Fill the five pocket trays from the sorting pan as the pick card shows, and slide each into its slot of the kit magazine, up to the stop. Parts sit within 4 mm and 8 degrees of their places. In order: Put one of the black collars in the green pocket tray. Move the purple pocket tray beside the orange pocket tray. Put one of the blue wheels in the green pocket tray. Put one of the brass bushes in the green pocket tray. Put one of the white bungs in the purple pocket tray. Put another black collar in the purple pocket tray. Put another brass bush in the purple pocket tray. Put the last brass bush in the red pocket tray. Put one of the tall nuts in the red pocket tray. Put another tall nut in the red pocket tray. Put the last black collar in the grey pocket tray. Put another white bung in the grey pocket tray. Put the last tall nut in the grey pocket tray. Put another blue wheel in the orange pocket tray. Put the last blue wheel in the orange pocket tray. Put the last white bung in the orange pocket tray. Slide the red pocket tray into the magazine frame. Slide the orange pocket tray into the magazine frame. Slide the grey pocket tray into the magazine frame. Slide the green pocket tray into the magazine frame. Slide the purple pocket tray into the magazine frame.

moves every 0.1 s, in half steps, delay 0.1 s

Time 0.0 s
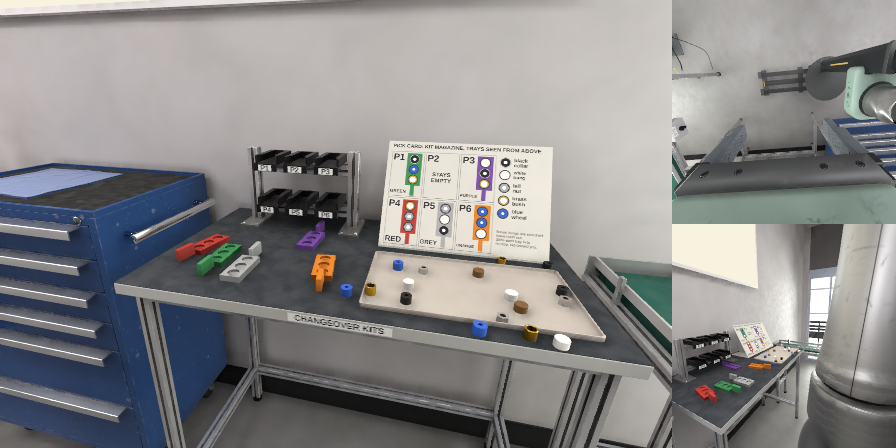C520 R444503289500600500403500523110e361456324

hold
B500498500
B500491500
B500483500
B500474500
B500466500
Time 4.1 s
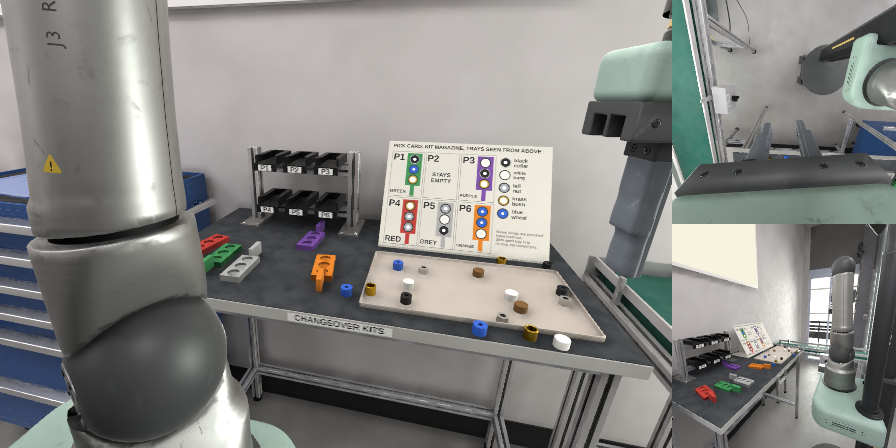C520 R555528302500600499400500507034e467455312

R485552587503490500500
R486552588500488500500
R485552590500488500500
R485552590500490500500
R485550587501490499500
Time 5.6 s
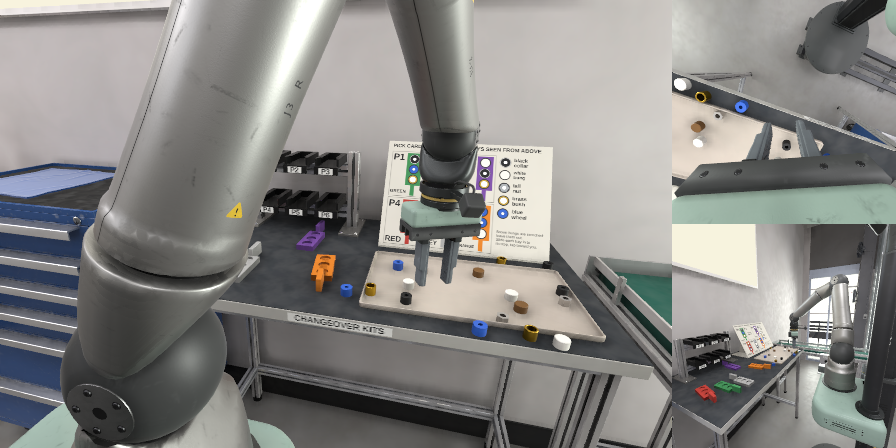C520 R542572376500600499403500478034e503463308

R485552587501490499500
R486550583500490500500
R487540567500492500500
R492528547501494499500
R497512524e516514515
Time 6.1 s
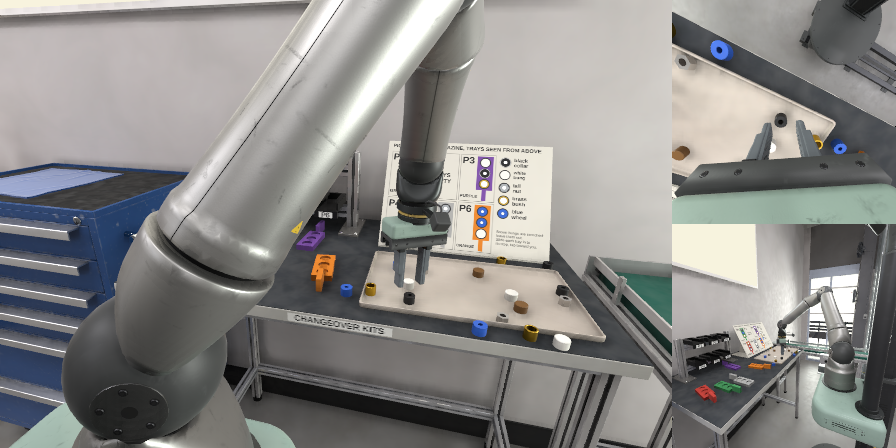C520 R538585397500600499405500469034e519474324

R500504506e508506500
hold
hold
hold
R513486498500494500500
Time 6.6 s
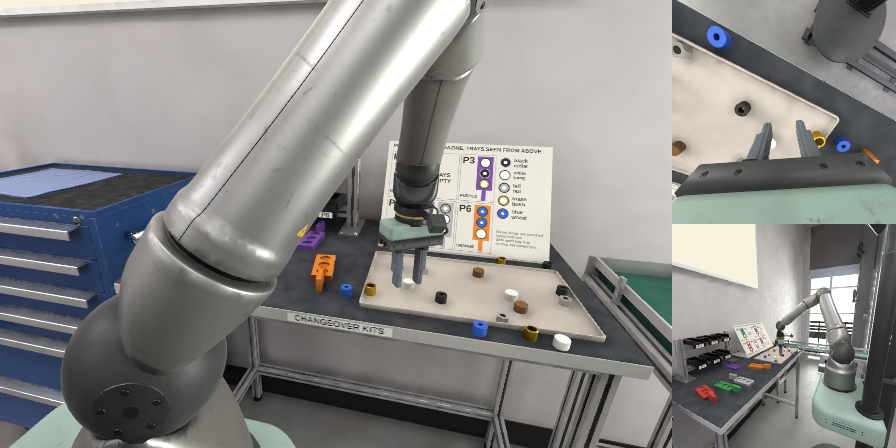C520 R538586399500600500405500469034e521476326

R528474499500488500500
R554488498500478500500
R572512496500470500508
R569520496500472500500
R548514498500478500500
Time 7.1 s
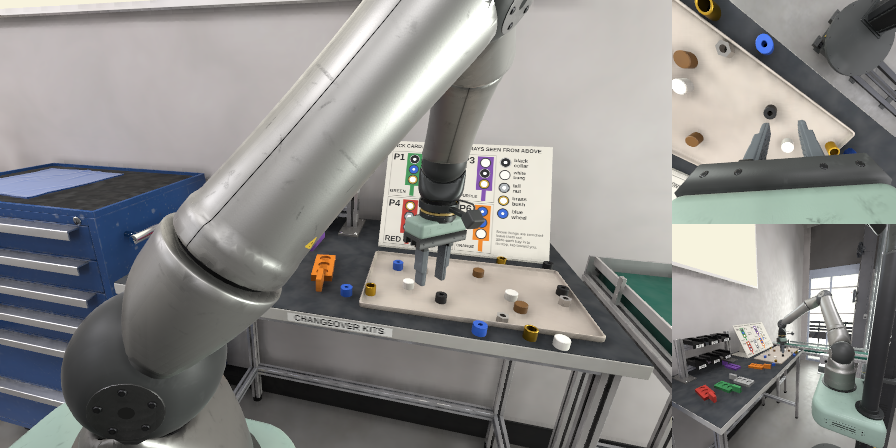C520 R552585398500600500414500450042e528481324

R523506499
R507502498
R500500500500500500500
hold
hold
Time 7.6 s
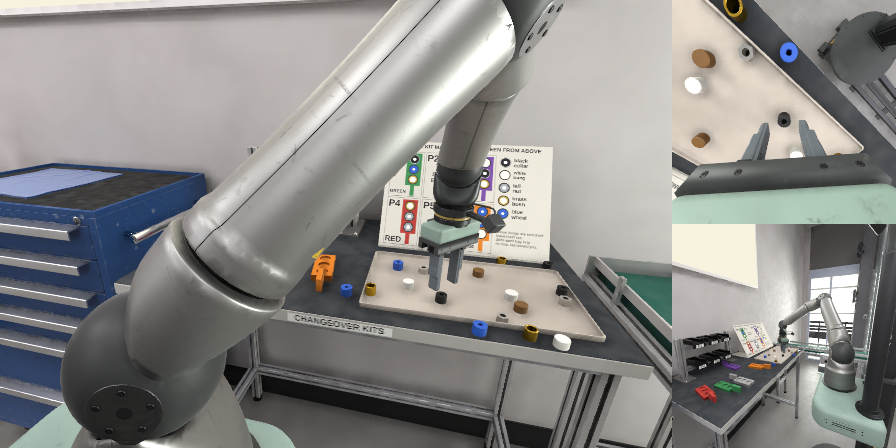C520 R555586398500600500416500445042e530482323

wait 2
R499522501
R499544501
R500540503
R500522500
R500510500
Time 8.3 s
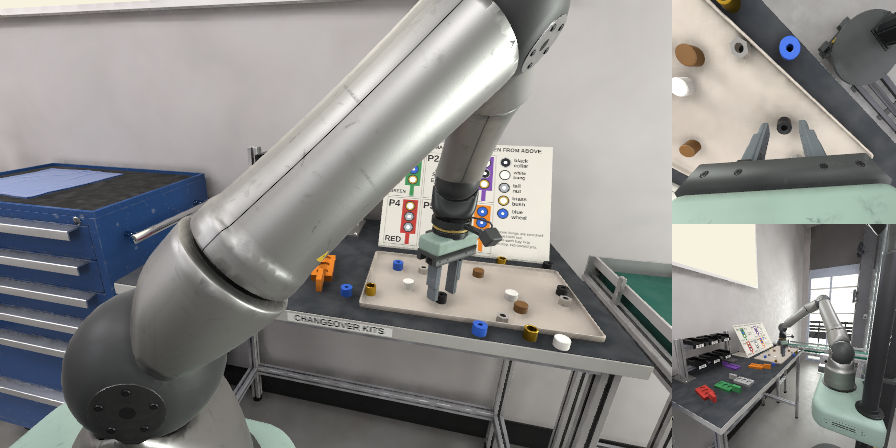C520 R555592399500600500416500445042e532485326

hold
hold
R500500500500500500460
R500500500500500500460e504504496
R500500500500500500467
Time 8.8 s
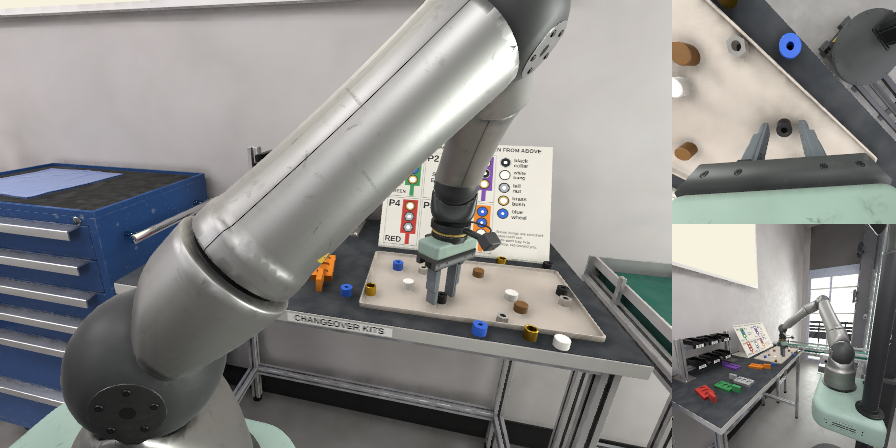C520 R555594399500600500416500445033e533486326

hold
R499496501
R496476502500498500500
R493456504500496500500
R481448509500492500500
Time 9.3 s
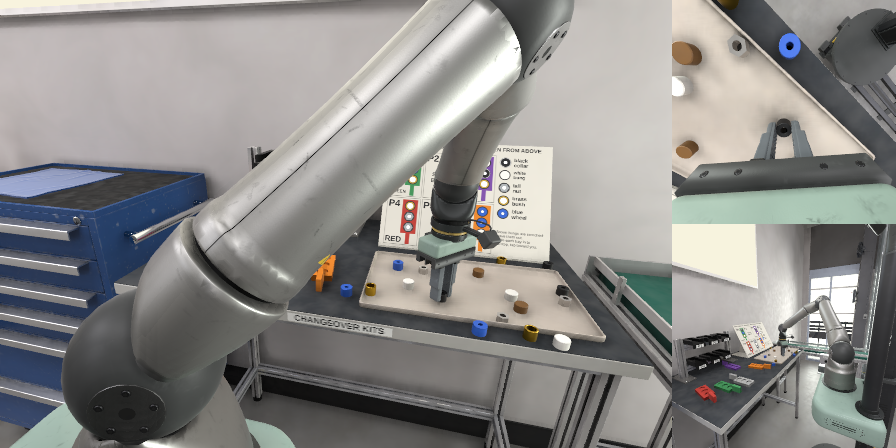C520 R555591399500600500417500445021e533485325

R471454514500486500500
R478472509
hold
hold
hold
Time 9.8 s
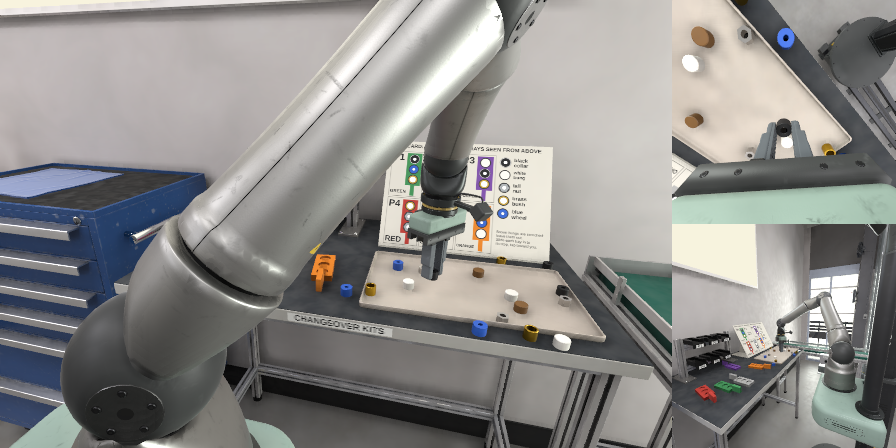C520 R550582401500600500421500439021e528481324

R479500511500490500500
R453500524500482500500
R428500537500474500500e492498523
R412500541500468500500e493500529
R407500544500464500500e489502536
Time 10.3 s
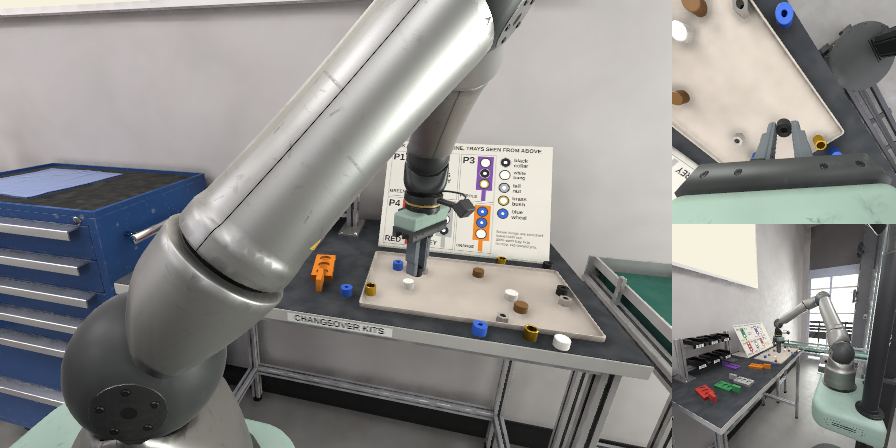C520 R540582406500600500429500430021e527480327

R405500546500464500500e484504540
R405500546500466500500e485506543
R405500546500466500500e487508546
R405500546500466500500
R405500546501464501500
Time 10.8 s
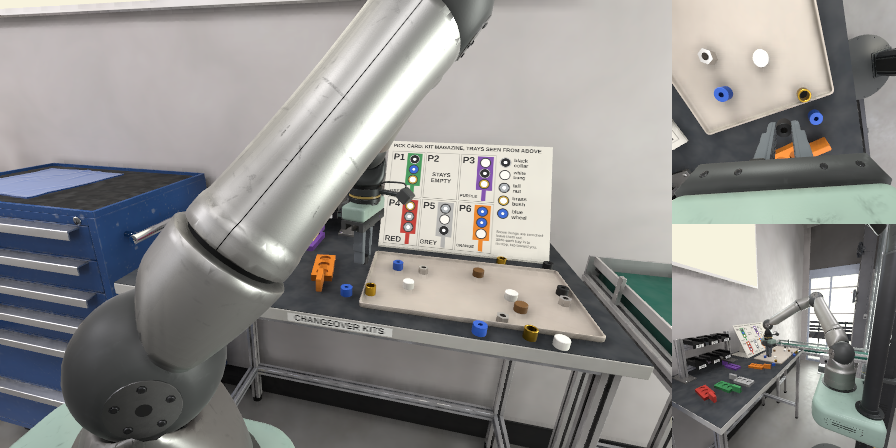C520 R514582418500600500456500410021e523482339

R405500546501464501500
R407500544500466500500
R405500546500466500500e478524559
R405500546500464500500e477528560
R405500546500464500500e471528560
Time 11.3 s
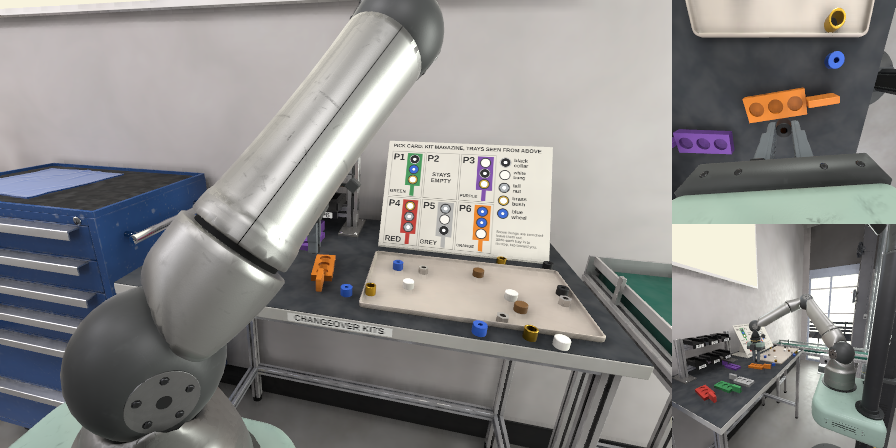C520 R488582431500600500489500401021e517486354

R405500546501466501500e465528561
R405500546501466501500e463530561
R407500547500466500500
R405504546500466500500
R407508544501464501500
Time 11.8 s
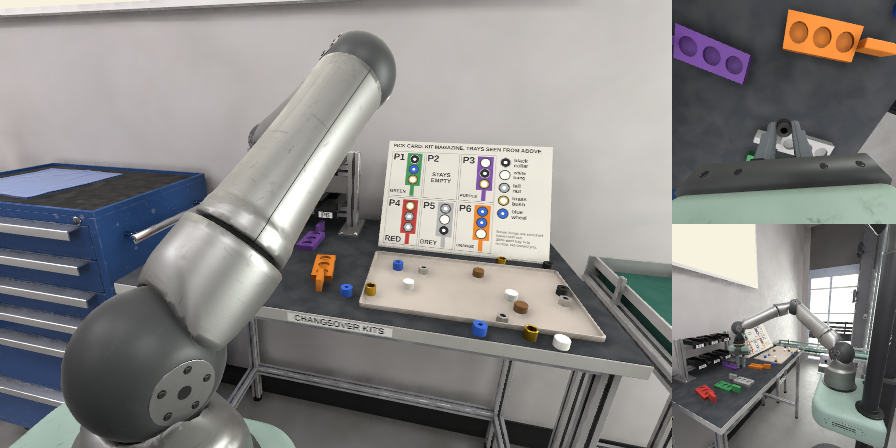C520 R462582444500600500522500403021e507494371

R408510546503464500500
R411512543501468499500e441544554
R428512534500474500500
R451510523501482501500
R475506512
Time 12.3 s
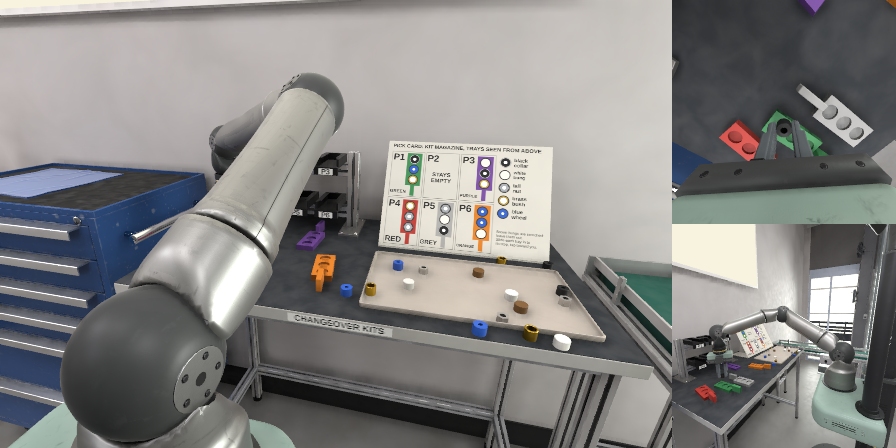C520 R438585455500600499551499414021e492505386

R492502503500498500500
hold
hold
R501508493
R500516489
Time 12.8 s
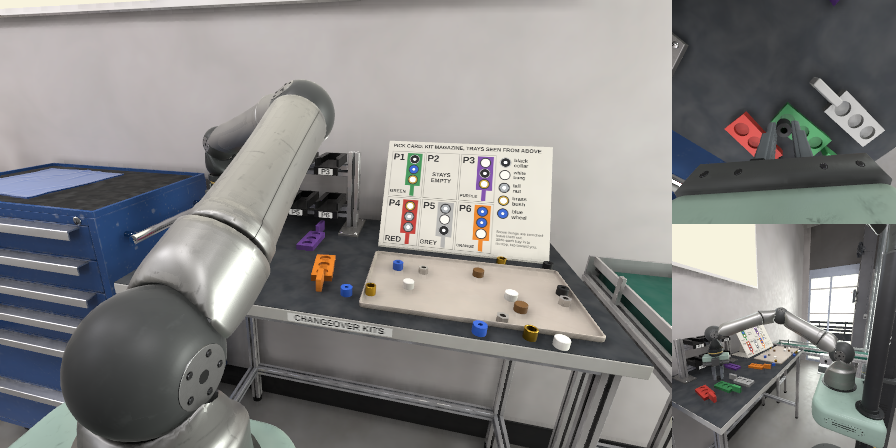C520 R434586457500600500555500416021e489507388

R500520492
R498522496
R500522500
R500518500
R500510500
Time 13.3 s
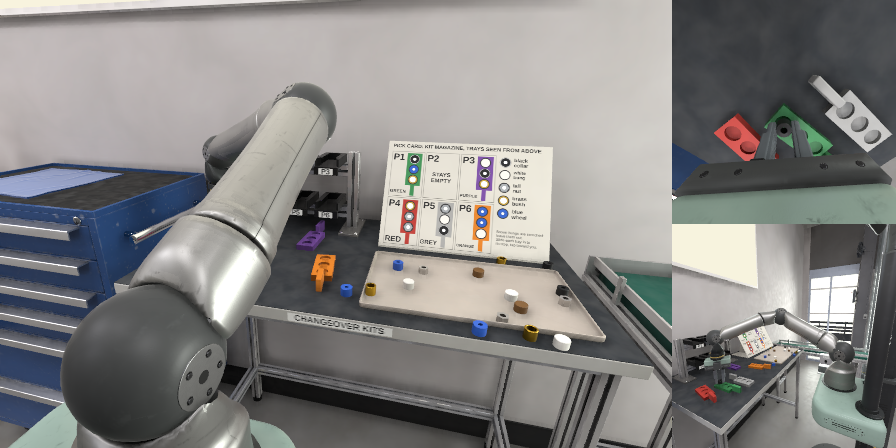C520 R434592455500600500555500416021e490508388

R500502500500500500514
R500500500500500500513
hold
hold
R500496500
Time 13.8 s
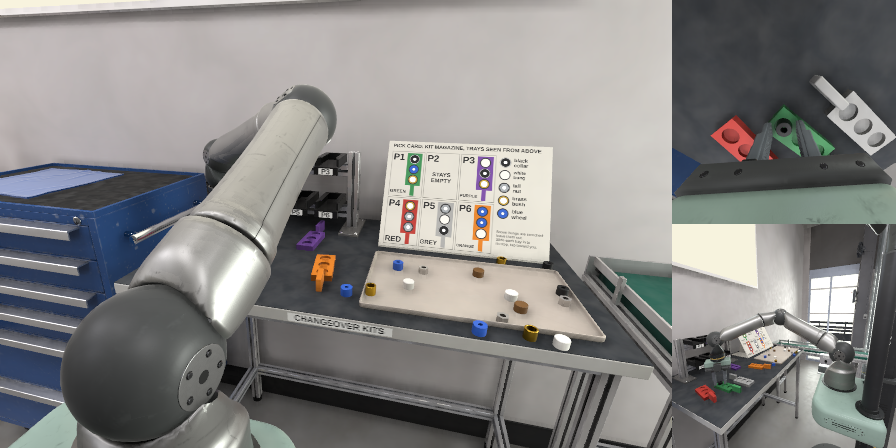C520 R434592455500600500555500416034e490509388

R500474500
R501452501500502500500
R510448504500514500500
R521458506500528500500e505484488
R526476508500534500500e508490491
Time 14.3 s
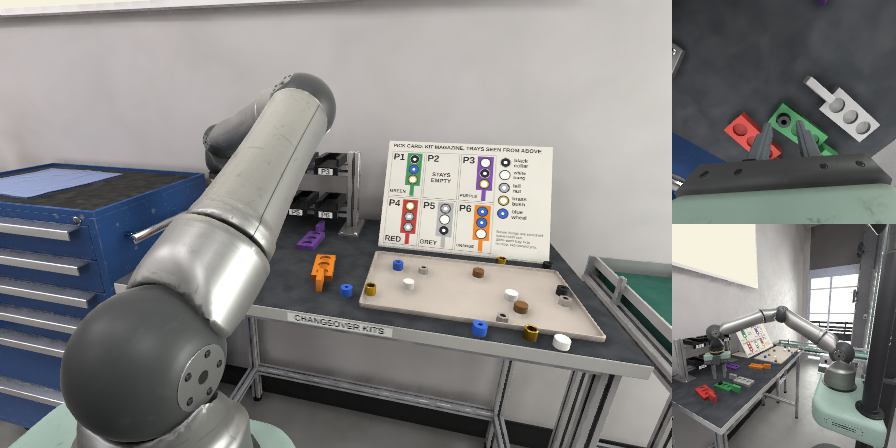C520 R436583456500600500548500412034e490505386

R526492508500536500529e505492494
R527500509500536500500e504494496
R527500509500536500500e506496497
R526500508500536500500
R526502508500536500500
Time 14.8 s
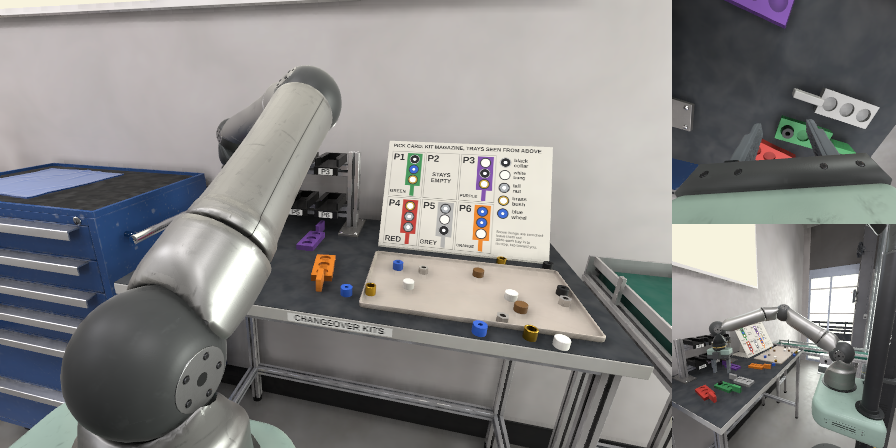C520 R443581458500600500515500401063e492502384

R526502508500536500500
R524500509500536500500
R527498509500534500500
R527500509500534500500
R526500508500536500500
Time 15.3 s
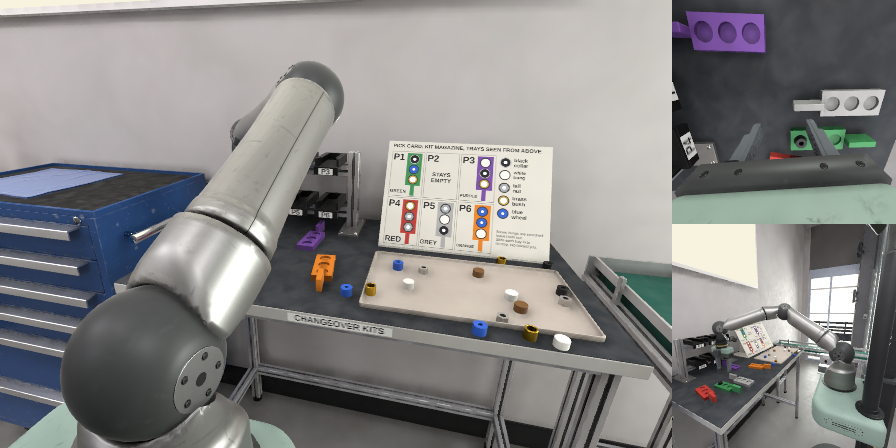C520 R451581460500600500481500402063e493501383

R526500508500536500500
R527500509500536500500
R527500509500536500500e506504500
R526500508500536500500e506504500
R526500508500536500500e503500500
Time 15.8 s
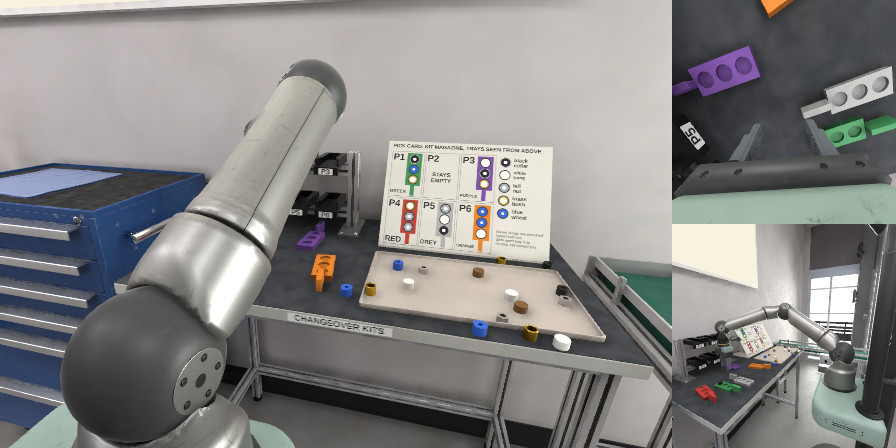C520 R458581462500600500448500414063e494500382

R526500508500534500500e503498500
R526500508500534500500e503500500
R527500509500536500500
R526500508500536500500
R526502508500536500500
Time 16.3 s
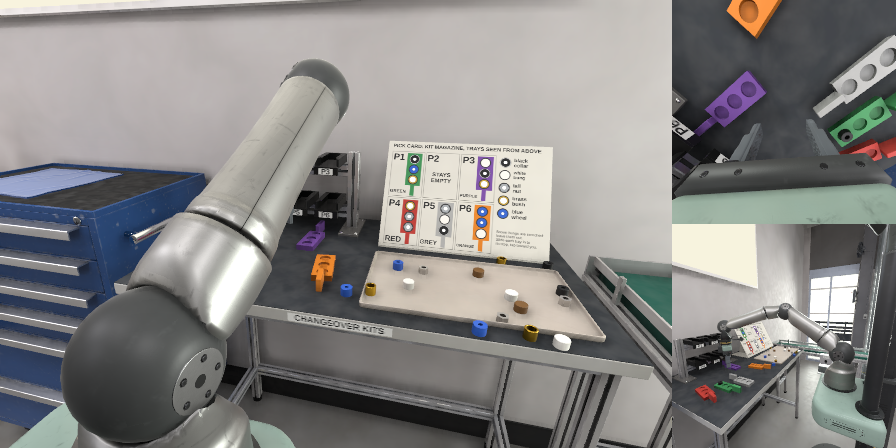C520 R465581465500600500422500437063e495500382

R524502509500536500500
R526504510500536500500
R527506509500534500500
R527506509500536500500
R526506508500536500500
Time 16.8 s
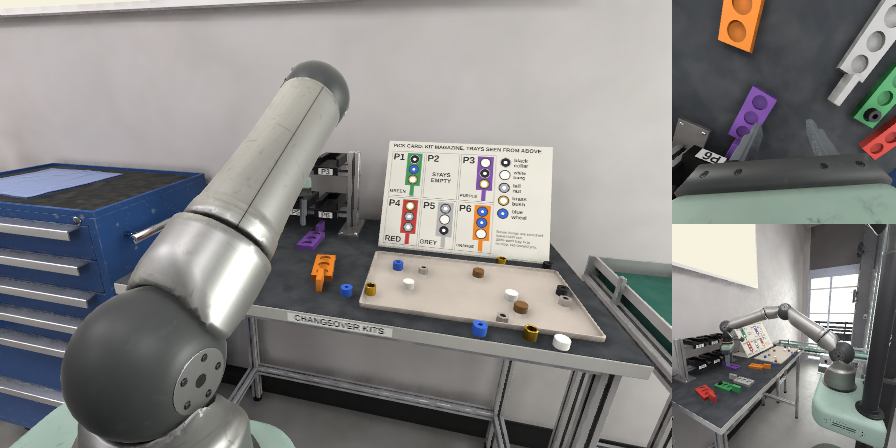C520 R472582467500600500406500467063e495501382

R526508508500536500500
R526508508500536500500
R526508508500534500500
R526508508500534500500e507510504
R527506509500536500500e507510504
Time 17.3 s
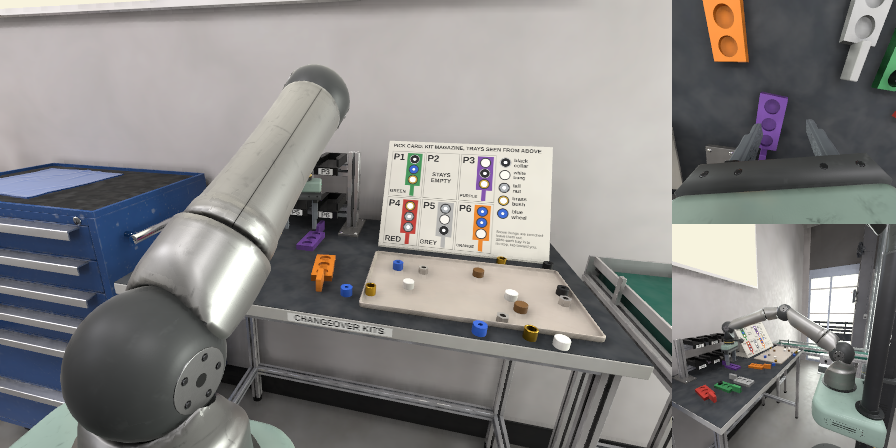C520 R479584469500600500400500501063e495502383

R526506508500534500500e502508504
R519504506500526500500e500506503
R514504505500518500500e500504503
R507502501500510500500e501502501
hold
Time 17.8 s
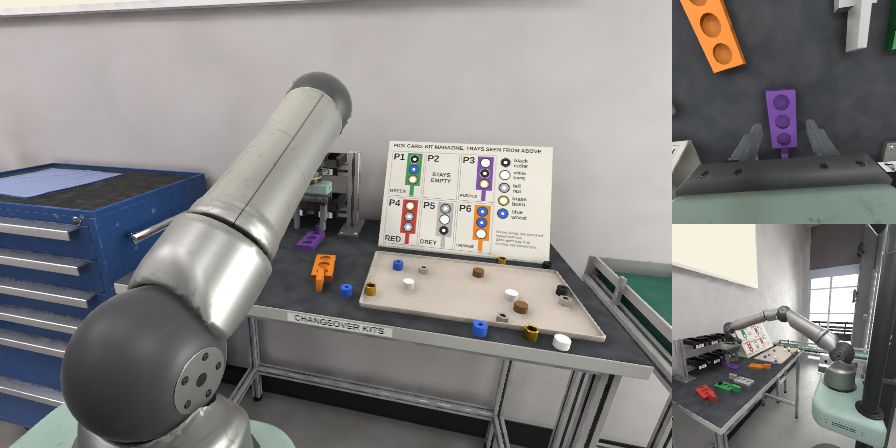C520 R485585471499600500404499526063e496504384

R500500500
hold
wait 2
R501530499
R503556497500502500500
R503548497
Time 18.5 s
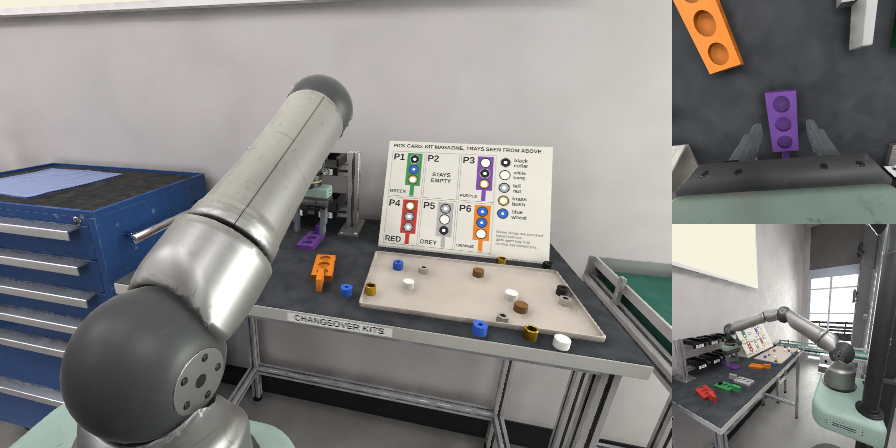C520 R485590471499600500404500527063e496505384

R501522499
R500508500501500499500
R500506500
hold
R500500500
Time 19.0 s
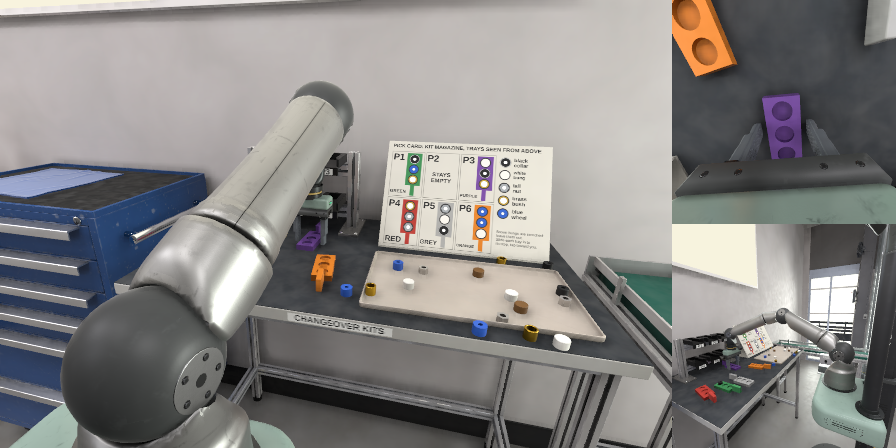C520 R485595470500600500404500527063e496507385

R500500500500500500460
R500500500500500500460
R500500500500500500460
R500500500500500500490
R500498497500500500490
R495494485500500500490
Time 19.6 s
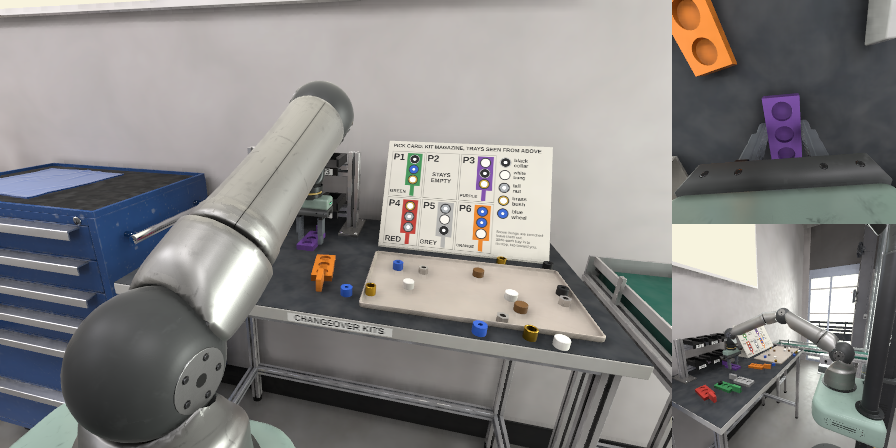C520 R485595470500600500404500527045e496507385

R490488469
R487472455
R488460448
R495452449e513448457
R506456456499496501500
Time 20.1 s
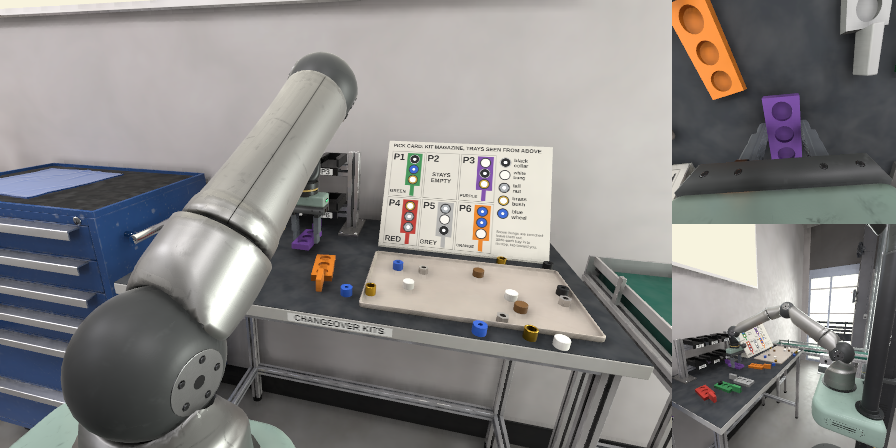C520 R483590461500600501404500527046e497497378

R508472474499480501500
R504490493499460499500
R500500500499436499500
R500500500500416500500
R500500500500410500500
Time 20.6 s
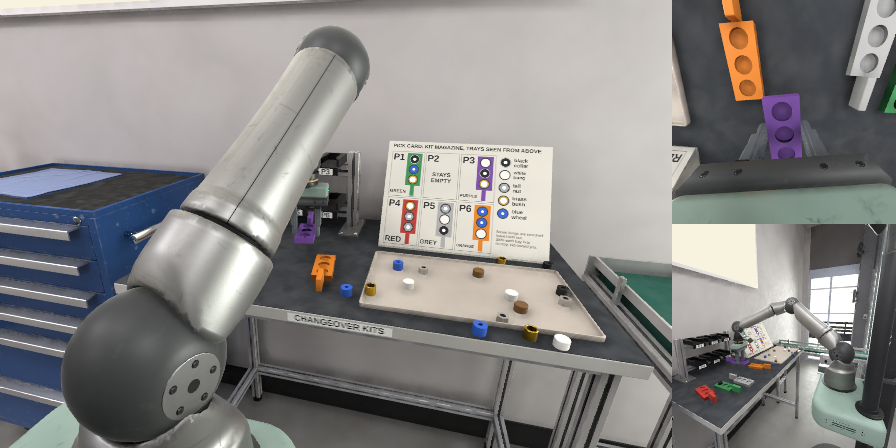C520 R484583455500600500400500497045e501492373

R500500500500408500500e527520500
R500500500500408500500
R501500501500408500500
R499500501500408500500
R500500500500408500500e526522502
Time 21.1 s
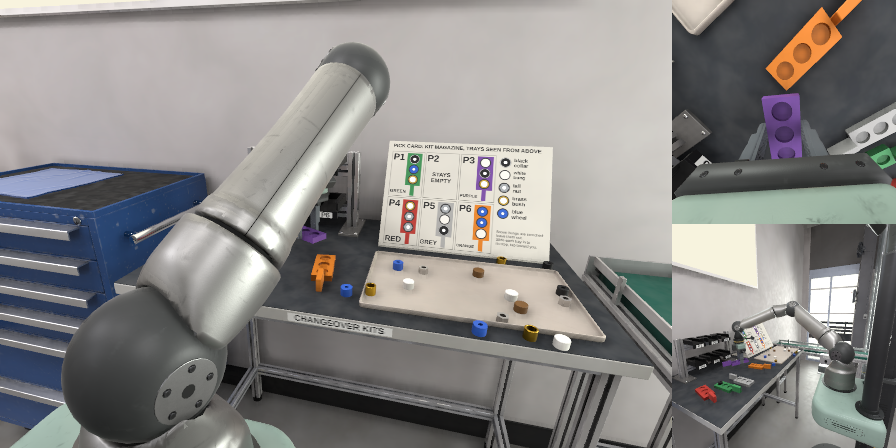C520 R484583455500600500439500421045e508497373

R501500499500408500500
R500500500500408500500
R499500501500408500500
R500500500500412500500e521522501
R501500499500428500500
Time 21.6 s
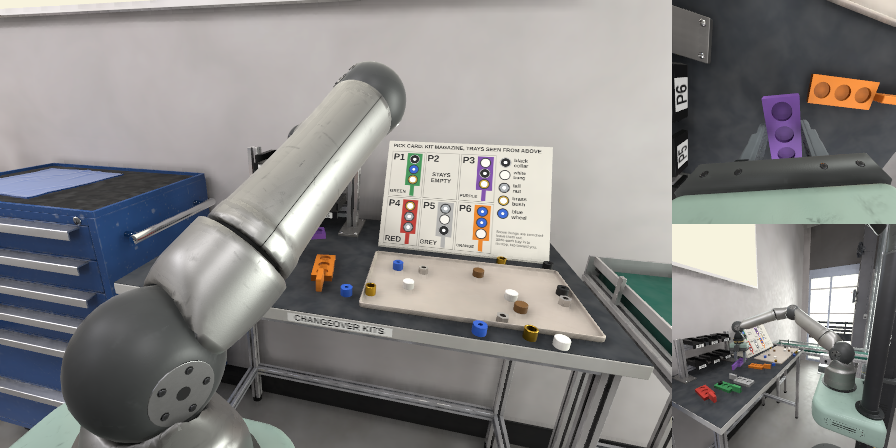C520 R484583455500600500523500403045e513502373

R503500503500448500500
R508500518500472500500
R517500535
R520500538
R518500528
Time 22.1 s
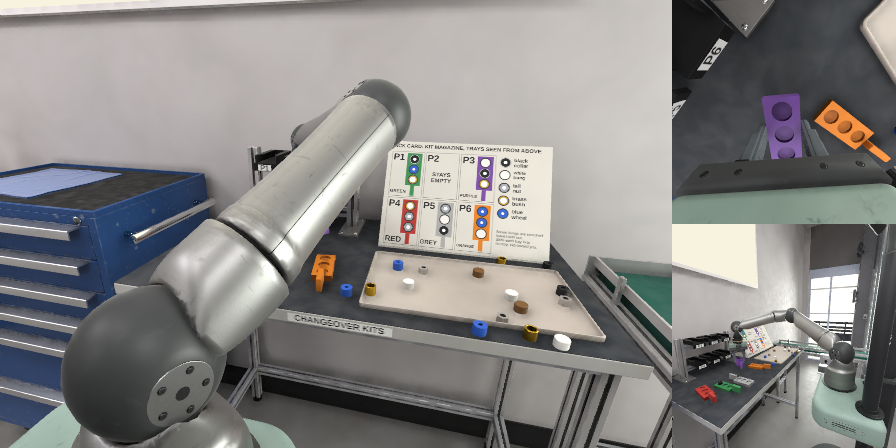C520 R486584459500600500560500420045e515507375

R510498515
R503500506
hold
hold
R501516501
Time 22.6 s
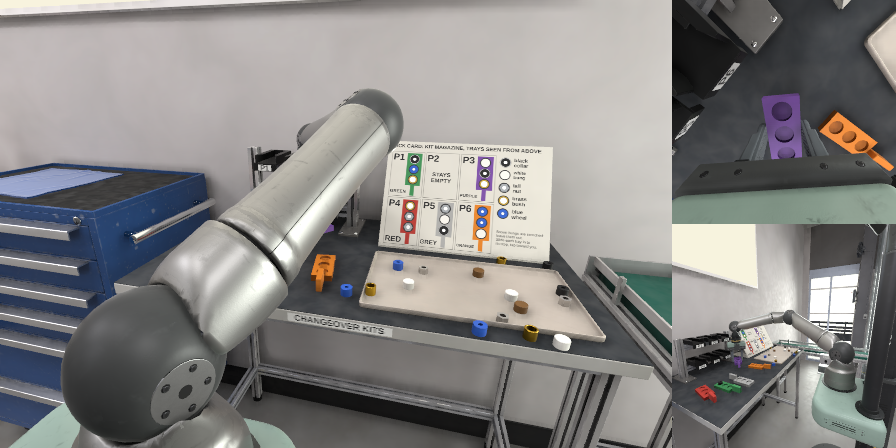C520 R488584463500600500560500420045e514510378

R501534501
R500542500e510524507
R500540500500498500500e509524505
R501532499
R500520500
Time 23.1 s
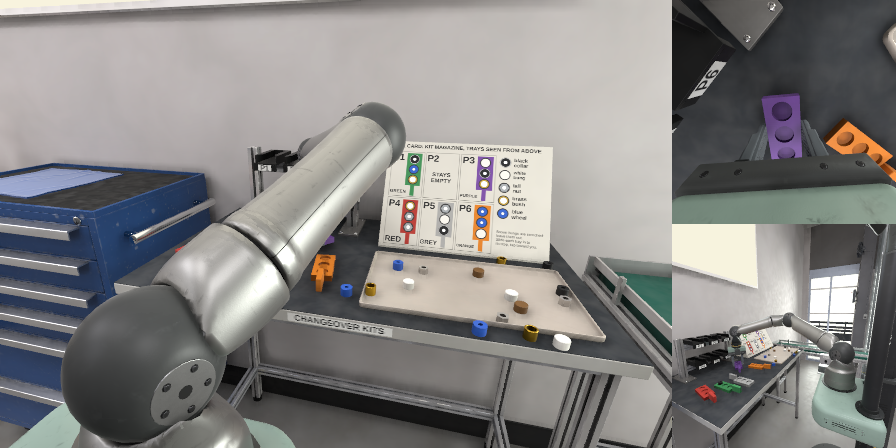C520 R489593463500600500560500420045e515514379

hold
R500504500500500500515
hold
hold
hold
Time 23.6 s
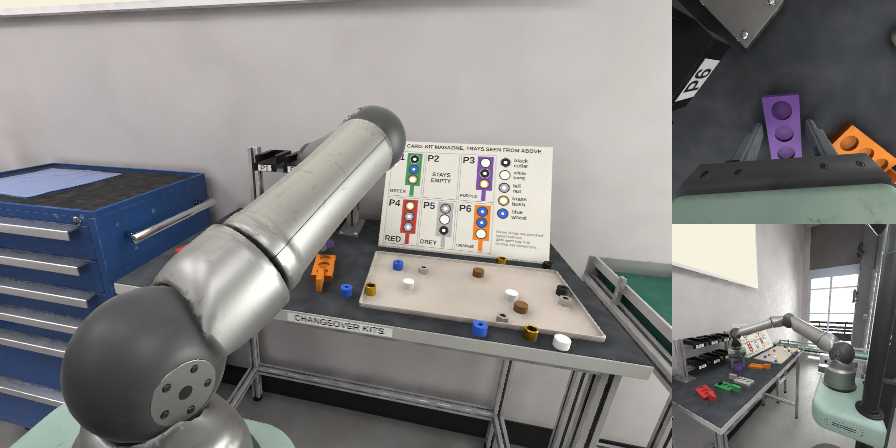C520 R489595463500600500560500420060e515515379

R500496500
R500476500
R503452494500502500500
R510438469500506500500
R521440440500510500500
R530462415500514500500e544444426
